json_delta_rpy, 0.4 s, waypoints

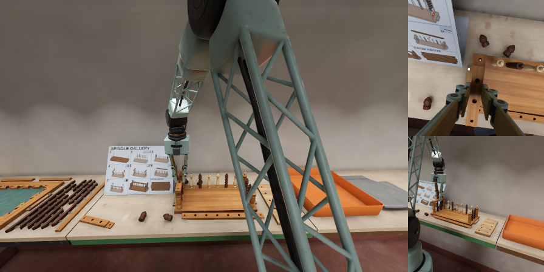R 706 74 1005, 0 1 -100, -33 -94 -1, 27. Base. Head -21 20. Camera 67 177 1482, 88 -34 -34, -36 -93 0

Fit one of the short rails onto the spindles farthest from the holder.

{"arm": {"position": {"x": 0.3, "y": 0.1, "z": -16.4}, "grip": 0.00}}
